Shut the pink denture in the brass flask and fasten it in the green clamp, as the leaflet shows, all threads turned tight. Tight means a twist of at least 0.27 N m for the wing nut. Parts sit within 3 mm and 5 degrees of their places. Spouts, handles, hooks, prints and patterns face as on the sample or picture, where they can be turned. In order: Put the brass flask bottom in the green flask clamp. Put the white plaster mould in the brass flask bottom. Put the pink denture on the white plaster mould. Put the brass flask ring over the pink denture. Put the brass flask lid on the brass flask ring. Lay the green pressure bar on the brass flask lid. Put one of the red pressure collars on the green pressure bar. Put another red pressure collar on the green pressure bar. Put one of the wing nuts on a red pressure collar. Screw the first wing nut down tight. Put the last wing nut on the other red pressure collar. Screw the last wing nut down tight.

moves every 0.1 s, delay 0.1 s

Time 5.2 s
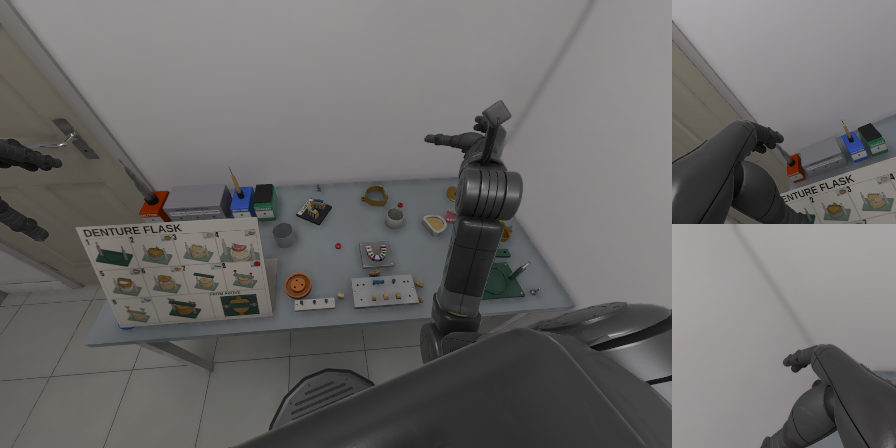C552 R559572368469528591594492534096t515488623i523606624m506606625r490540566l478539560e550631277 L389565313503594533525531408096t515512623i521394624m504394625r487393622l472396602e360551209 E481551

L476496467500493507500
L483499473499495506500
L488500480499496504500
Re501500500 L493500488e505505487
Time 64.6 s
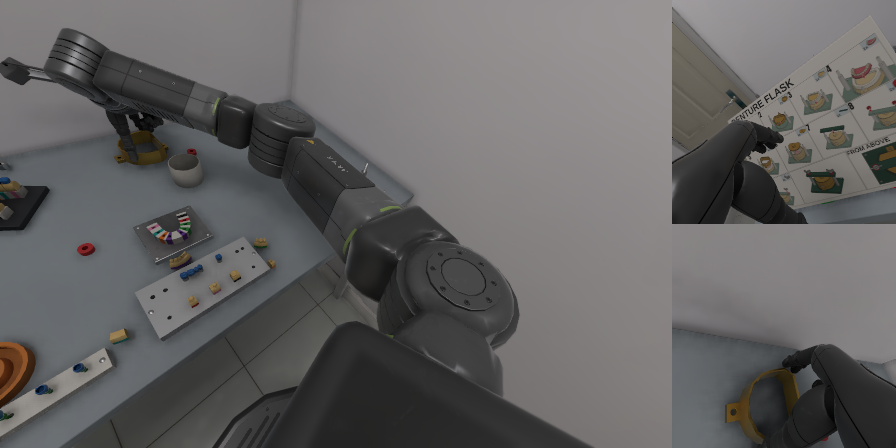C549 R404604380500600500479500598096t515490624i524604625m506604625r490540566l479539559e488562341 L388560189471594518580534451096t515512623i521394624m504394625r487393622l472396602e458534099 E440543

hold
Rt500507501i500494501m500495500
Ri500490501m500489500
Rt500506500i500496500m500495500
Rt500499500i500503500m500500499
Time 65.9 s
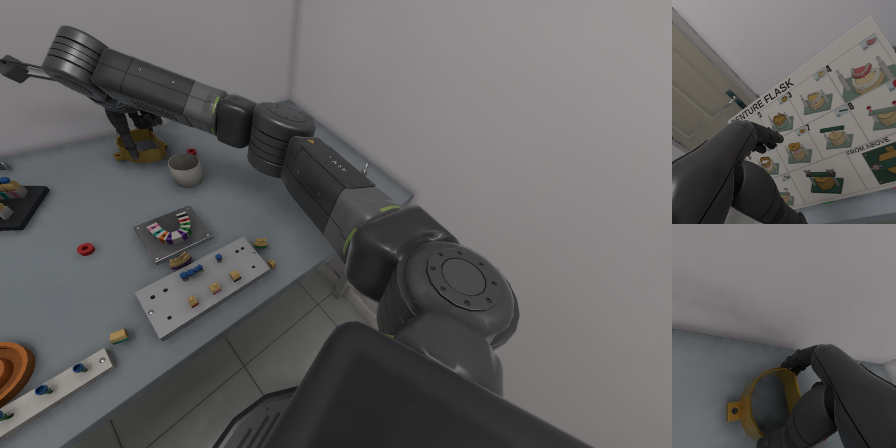C549 R404602380500600500479500598084t515498625i524597626m507597625r490540561l479540554e488562341 L388560189471594518580534451096t515512623i521394624m504394625r487393622l472396602e458534099 E440543

R501471500t503546495r500501497l500500498e497484500
R501476499e497486499
R501485500e498491499
R501492500r500501498l500501499
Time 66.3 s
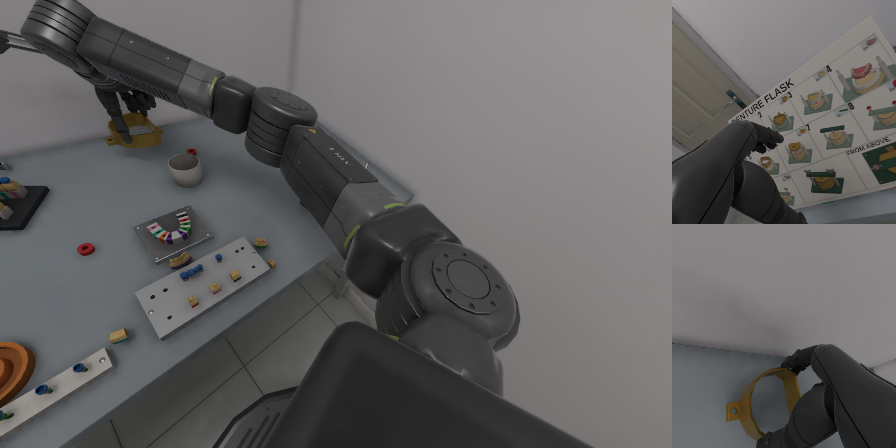C549 R404593380500600500479500598084t515498625i524597626m506597625r490541558l479540552e487556341 L388560189471594518580534451096t515512623i521394624m504394625r487393622l472396602e458534099 E440543

R501497500
hold
Rr499502499l500501499
R502497500
R507492499502498502500
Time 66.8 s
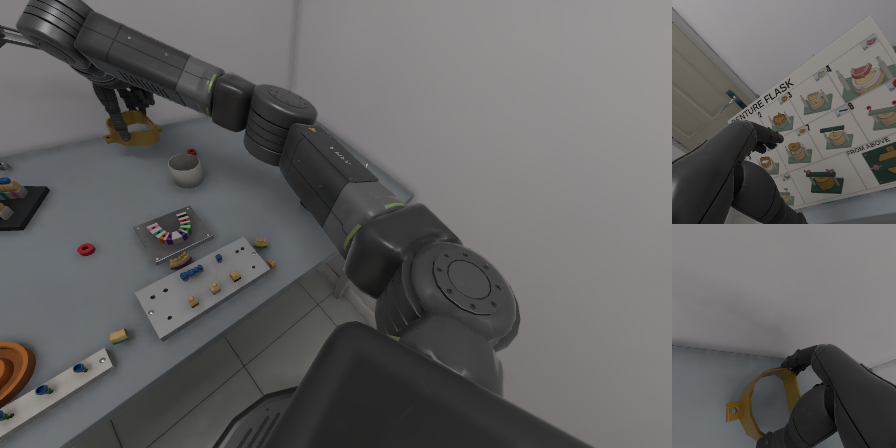C549 R404592380500600500479500598084t515498625i524597626m506597625r490543556l478541551e487555341 L388560189471594518580534451096t515512623i521394624m504394625r487393622l472396602e458534099 E440543

R514485497504496504500
R526475496506492506500
R535467494508488508500
R546464492512484510500
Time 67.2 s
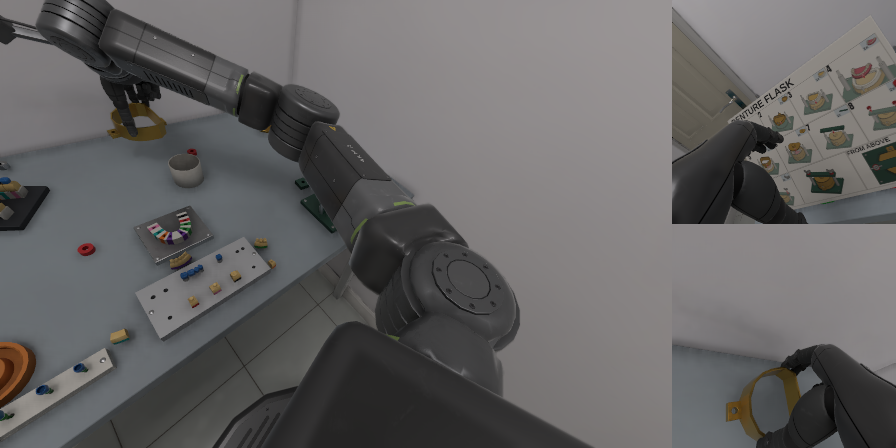C549 R411585379494600506472492596084t515498625i524597626m506597625r489543556l478542551e496556346 L388560189471594518580534451096t515512623i521394624m504394625r487393622l472396602e458534099 E440543

R554466489514482510500e577498521
R560474489514480506500e582497514
R563483488513479502500e585497506
R565493488511478498500e583497497
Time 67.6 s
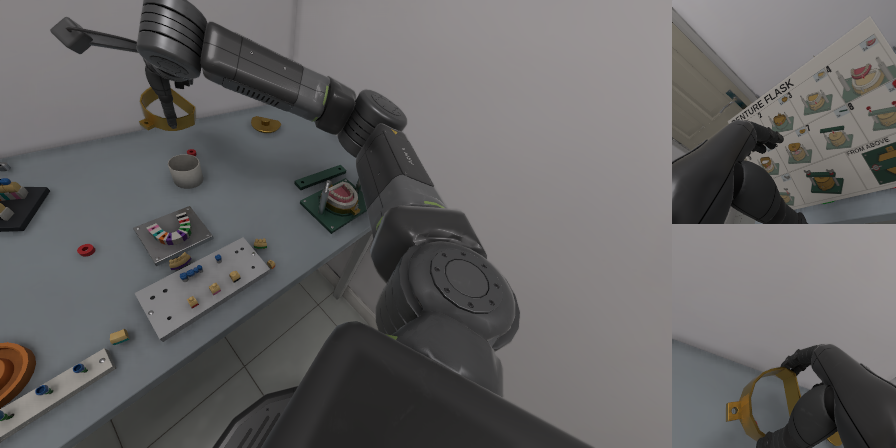C549 R431574375480595522451471582084t515498625i524597626m506597625r489543556l478542551e525555354 L387560189471594518580534451096t515512623i521394624m504394625r487393622l472396602e458534099 E440543

R564497489508478494500
R564498489507478492500
R564498489507478491500
R564498489506478490500
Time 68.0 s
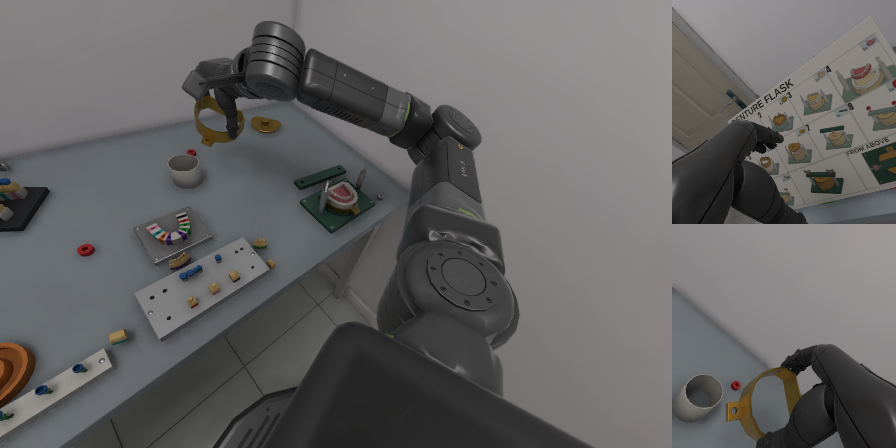C549 R456573371480594527427467560084t515498625i524597626m506597625r489543556l478542551e557554350 L387560189471594518580534451096t515512623i521394624m504394625r487393622l472396602e457534099 E440543

R565499489506478489500e568492461
R564498489506478489500e560494457
R564498490504478489500e552496455
R563498491501478488500e543498457
